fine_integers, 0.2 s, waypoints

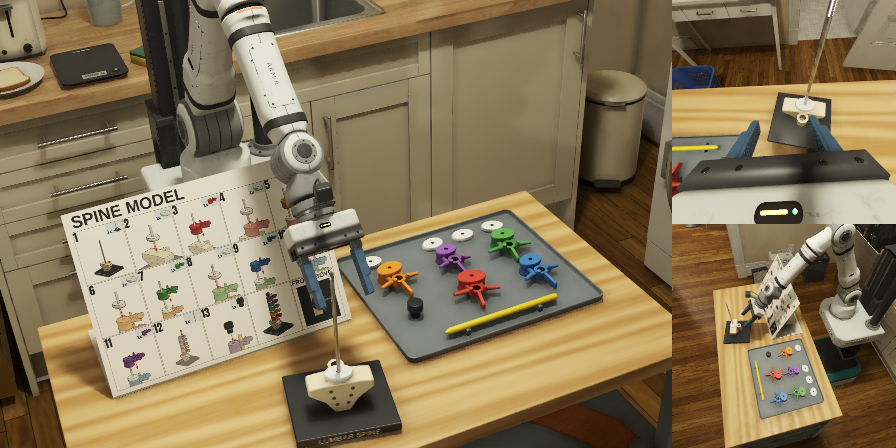R 660 36 1003, 70 3 -72, 5 -100 1, 69. Base. Camera 1768 -372 1893, -79 29 -54, 38 92 -6
65992,3644,100261,-29043,-811,-11792,6948,0,0,0

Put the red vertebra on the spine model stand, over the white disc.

64704,6664,100532,-28003,-4342,-11545,6948,-3,0,-1
